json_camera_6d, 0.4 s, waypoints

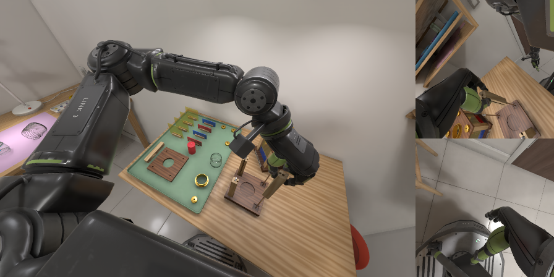R 268 847 554, -37 13 92, 52 85 9, 96, tips 15 -12 123, 21 106 124, 4 106 125, -13 107 122, -28 104 102. L 177 96 332, 7 65 76, -84 -37 40, 6, tips 12 -31 124, 16 -59 126, 6 -45 63, -11 -43 56, -22 -42 51. Base. Head 19 48. Camera 1423, 0 -67 -74
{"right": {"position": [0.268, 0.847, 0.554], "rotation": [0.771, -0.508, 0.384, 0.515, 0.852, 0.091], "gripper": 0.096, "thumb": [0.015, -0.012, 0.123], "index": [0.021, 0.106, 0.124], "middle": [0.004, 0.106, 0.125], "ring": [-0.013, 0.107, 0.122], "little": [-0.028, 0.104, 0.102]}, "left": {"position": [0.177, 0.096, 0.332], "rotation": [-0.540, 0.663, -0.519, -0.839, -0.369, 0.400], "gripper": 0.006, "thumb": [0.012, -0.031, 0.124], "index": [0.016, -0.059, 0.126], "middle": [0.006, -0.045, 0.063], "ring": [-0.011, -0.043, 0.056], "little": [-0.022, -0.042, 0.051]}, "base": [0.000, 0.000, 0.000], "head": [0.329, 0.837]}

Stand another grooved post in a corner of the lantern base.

{"right": {"position": [0.268, 0.847, 0.554], "rotation": [0.771, -0.508, 0.383, 0.516, 0.852, 0.091], "gripper": 0.096, "thumb": [0.015, -0.012, 0.123], "index": [0.021, 0.106, 0.124], "middle": [0.004, 0.106, 0.125], "ring": [-0.013, 0.107, 0.122], "little": [-0.028, 0.104, 0.102]}, "left": {"position": [0.177, 0.119, 0.357], "rotation": [-0.539, 0.664, -0.518, -0.839, -0.369, 0.400], "gripper": 0.000, "thumb": [0.020, -0.065, 0.109], "index": [0.022, -0.026, 0.108], "middle": [0.006, -0.045, 0.063], "ring": [-0.011, -0.043, 0.056], "little": [-0.022, -0.042, 0.051]}, "base": [0.000, 0.000, 0.000], "head": [0.328, 0.837]}
